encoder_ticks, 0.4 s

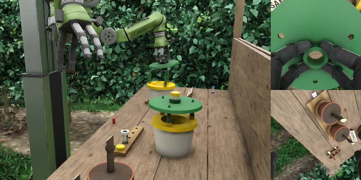R joints 60 -1 79 50 130 134 108, 343 -655 354, 19 -32 -93, 76 -55 34, 126, tips 18 -74 147, 18 74 147, -18 74 147, -18 -74 147. L joints 15 -20 78 57 49 -133 102, 502 310 225, 16 4 -99, -37 -93 -10, 14, tips 19 14 145, 18 -15 146, -18 -16 145, -18 16 146. Torso joints 811. Base. Camera 610 -1312 453, -17 95 -25, 98 17 0
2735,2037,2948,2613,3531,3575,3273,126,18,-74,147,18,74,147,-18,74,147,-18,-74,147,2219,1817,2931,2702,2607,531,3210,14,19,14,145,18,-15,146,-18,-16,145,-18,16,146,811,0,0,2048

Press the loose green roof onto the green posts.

2734,2036,2945,2614,3533,3572,3276,126,18,-74,147,18,74,147,-18,74,147,-18,-74,147,2052,1851,3026,2589,2709,394,3608,0,18,-6,136,18,15,130,-18,13,130,-18,-14,130,813,0,0,2048
